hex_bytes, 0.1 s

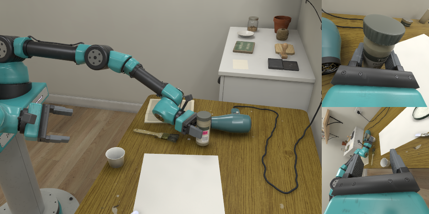R -279 481 728, 92 31 22, -3 64 -76, 68. L 146 690 994, 79 12 -60, -60 0 -80, 52. Camera 758, -1 51 86, 100 3 0

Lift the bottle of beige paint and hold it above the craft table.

7DA7A38568827657C95378838067E9800800800877
